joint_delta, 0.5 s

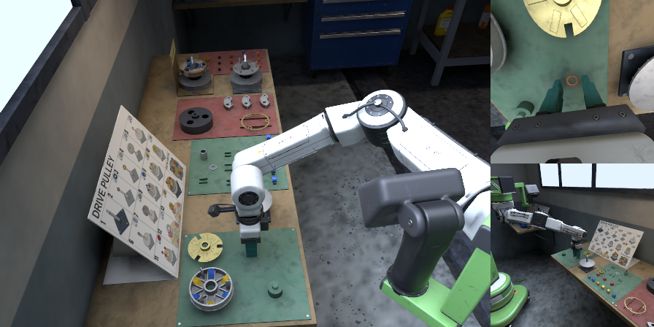R joints 28 93 -119 80 -81 63 1, 845 97 27, 0 0 -100, 75 -66 0, 38. Torso joints 420. Base. Camera 376 523 914, 54 -49 -68, -70 -72 -4

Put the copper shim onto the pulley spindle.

R498485492493489485501500 B500500500
